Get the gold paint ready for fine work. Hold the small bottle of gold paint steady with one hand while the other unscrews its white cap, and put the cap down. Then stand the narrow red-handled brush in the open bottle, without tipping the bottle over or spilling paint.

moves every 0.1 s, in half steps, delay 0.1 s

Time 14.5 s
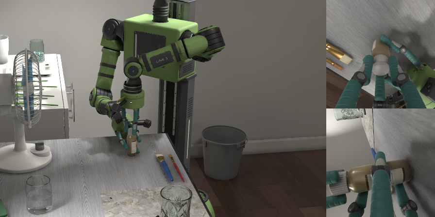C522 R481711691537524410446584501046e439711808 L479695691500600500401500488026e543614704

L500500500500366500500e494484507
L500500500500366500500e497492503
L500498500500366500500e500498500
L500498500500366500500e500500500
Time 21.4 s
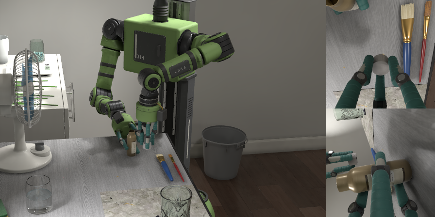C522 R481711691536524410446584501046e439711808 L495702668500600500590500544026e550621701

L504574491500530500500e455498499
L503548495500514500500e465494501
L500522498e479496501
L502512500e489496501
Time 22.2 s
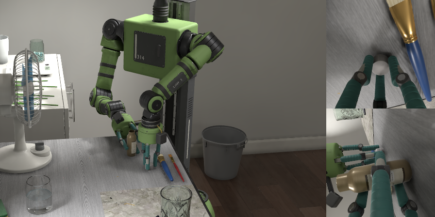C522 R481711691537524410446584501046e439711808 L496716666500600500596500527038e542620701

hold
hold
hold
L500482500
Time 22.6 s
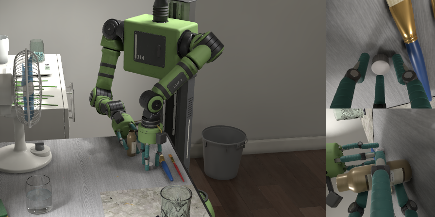C522 R481711691537524410446584501046e440711808 L496716666500600500596500527040e543621701

L502464500500504500493
L517444498500532500500
L536440497500564500500
L558448492500586500500
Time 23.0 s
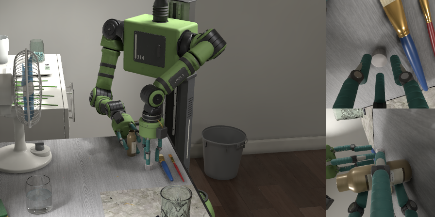C522 R481711691537524410446584500046e440711808 L498708666500600500599500510033e547617703

L573462489500594500500
L584480486500596500500
L586496486500594500500
L583518488500586498500
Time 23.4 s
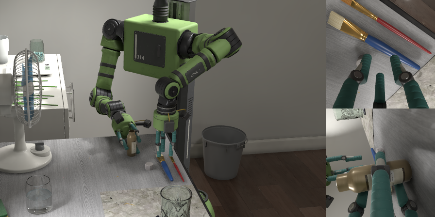C522 R481711691537524410446584500046e439711808 L512703664499600500589501454033e562618705

L573532489499574498500e543512509
L549530494499548498500e519504505
L522516495500524500500
hold
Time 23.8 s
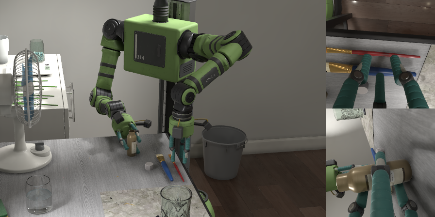C522 R481711691537524410446584500046e440711808 L522708662500600500568500427033e567619706

hold
hold
L500516500
L500534500499500498500
L500548500
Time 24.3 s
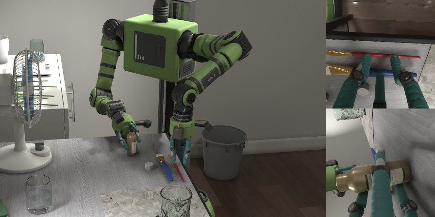C522 R481711691537524410446584500046e440712808 L522709662500600500568500426033e566620705

L500548498
L500536498
L498524500
hold
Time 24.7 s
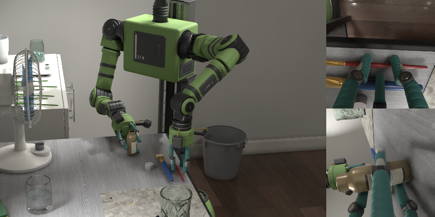C522 R481711691537524410446584501046e440712808 L522717662501600500568499426034e564623704

hold
hold
L500500500500500500467
hold
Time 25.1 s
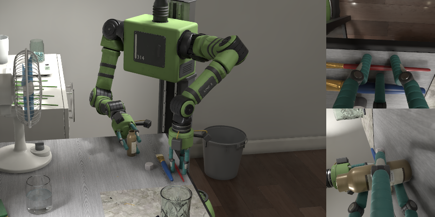C522 R481711691537524410446584500046e440712808 L522718662501600500568499426033e564624703

hold
hold
L500498500
L500484500
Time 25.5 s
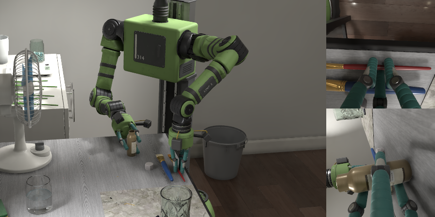C522 R481711691537524410446584500046e440712808 L522718662501600500568499426013e564624703

L500472500
L500474500
hold
hold
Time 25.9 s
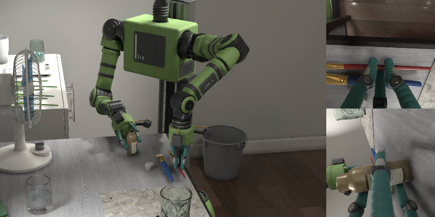C522 R481711691537524410446584500046e440712808 L522714662501600500568499426013e565622704

hold
hold
Le496492501
Le487484501
Le483478502
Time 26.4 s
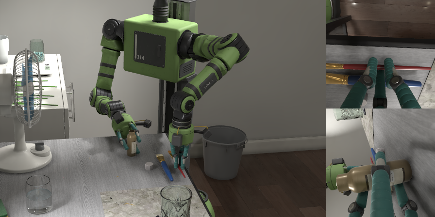C522 R481711691537524410446584500046e440711808 L522714662501600500568499426013e564621704

L494488499494506499500
L484470498488514499500
L471446501476524496500
L458424502468534496500
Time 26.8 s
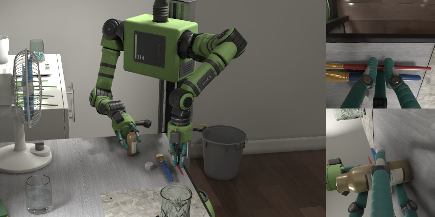C522 R481711691537524410446584500046e440711808 L519710662501600493562494422013e563616706

L449410508460540496500
L444406511459542500500
L442410518458542502500e500428541
L441412520460542504500
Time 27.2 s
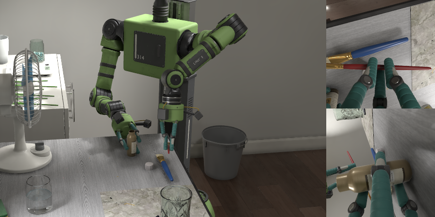C522 R481711691537524410446584500046e439711808 L510694664497595468541472413013e563603712

L442416527459542506500
L443418531458542510500
L444424535459542515500
L447426538461542517500
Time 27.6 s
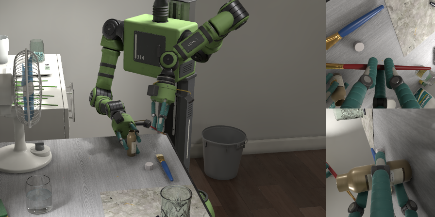C522 R481711691537524410446584500046e439711808 L499679669482583448521451415013e566594719

L449430541462542519500
L452434542464544520500
L456440543466544522500
L460444544465544524500
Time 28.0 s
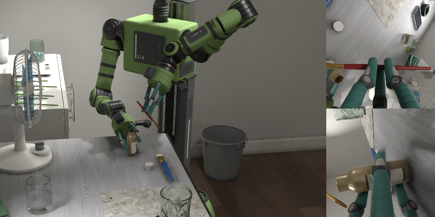C522 R481711691537524410446584500046e439711808 L491667676457567439506435425013e576596723

L465450543468542529500
L469456542469542532500
L474464539471542532500
L478470538473544534500
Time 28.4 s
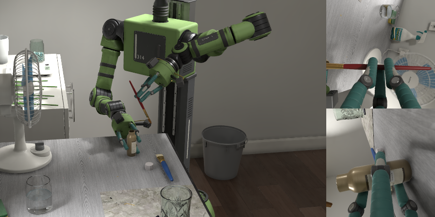C522 R481711691537524410446584500046e439711808 L485659684431545443501422438013e590610723

L482478532477544535500
L486484530478542538500
L491494520484534531500
L495500513488524522500
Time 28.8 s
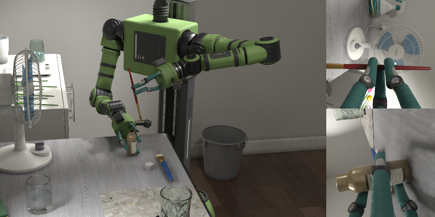C522 R481711691537524410446584501046e439711808 L482655689412520458505415448013e601633725

L499504506492516515500
L499504504495510511500
L499506504498510510500
L499506504498510510500
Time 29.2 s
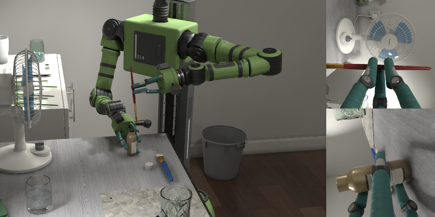C522 R481711691537524410446584500046e440711808 L482656690407512465507413451013e602640726

L500508502496510509500
L500510502496510509500
L500516502496510509500
L498522501498510508500
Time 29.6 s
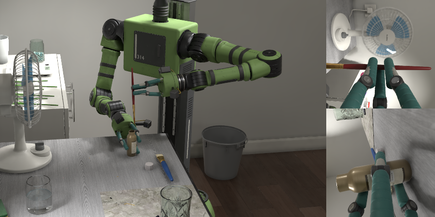C522 R481711691537524410446584500046e440711808 L482658690405506471509412453013e602641726

L495526503498510508500
L495520505499508506500
L497512505
hold
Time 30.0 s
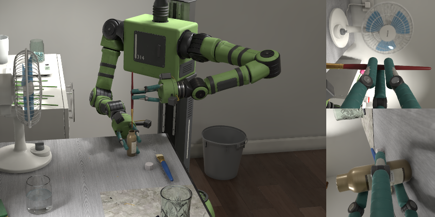C522 R481711691537524410446584501046e440711808 L481662691403502475510412453013e600640724

hold
hold
L500506500500500502500
L500516502
L500530502501500502500e487486486
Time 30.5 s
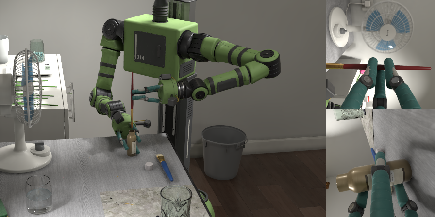C522 R481711691537524410446584500046e440711808 L481662691403501475511412453013e600640724

L500542500e478478480
L500552500e470472472
L500562500e463476466
L500564498e452476461
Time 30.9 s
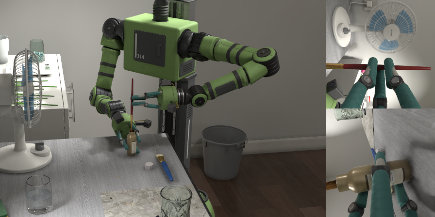C522 R481711691537524410446584500046e440711808 L481670691403500476512413453013e595636719

L500568498e447478458
L500590498e436482453
L500602498e433490454
L503582497e447496466
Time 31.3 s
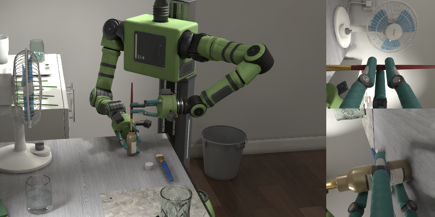C522 R481711691537524410446584501046e440711808 L480678692403496476515413454016e585633711

L505560495e464500479
L501522496
L500504500499500498524
hold
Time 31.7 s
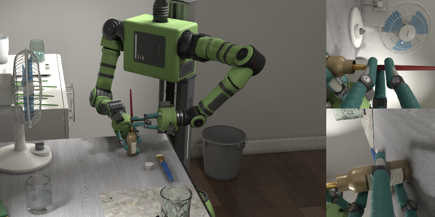C522 R481711691537524410446584501046e439711808 L481687691403500475512413453014e580633708

hold
hold
hold
hold
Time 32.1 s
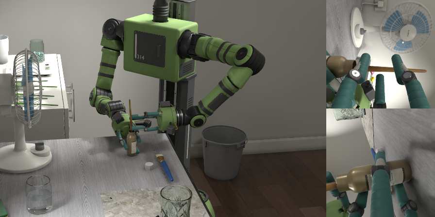C522 R481711691537524410446584501046e439711808 L481687691403500476512413453038e580633709

hold
hold
R500500500500500500510 L514498503e501488502
L533496508e516484512
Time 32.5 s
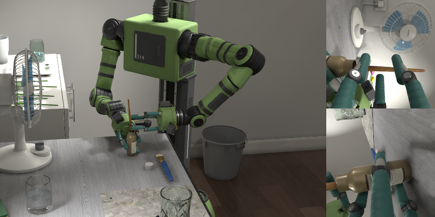C522 R481711691537524410446584501046e439711808 L481687691403500475512413453038e580632709

R502494500 L558490515e542478529
R501492504500500500505 L574482519e566480548
R498488516 L580470520e558460550
R489488534 L577464521e533438541
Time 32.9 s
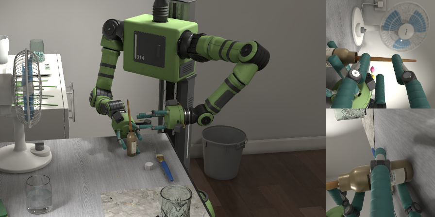C522 R481710691537524410446584500062e439712808 L491685694403500475512413453038e589628715

R478484556 L562462516e509430529
R467480574 L547468512e497438520
R465476584 L525480506
R466472584
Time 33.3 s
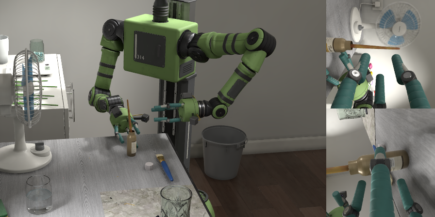C522 R477707702536524410446584500062e435713819 L502679697403501476511413453038e590617720

R474474570 L502498500
R479480552
R489486528
R495494513
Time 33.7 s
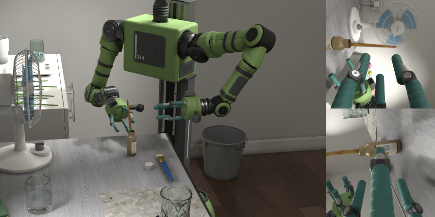C522 R472703714536524410446584500062e430713828 L503678697403500476512413453038e590617720

hold
hold
hold
hold
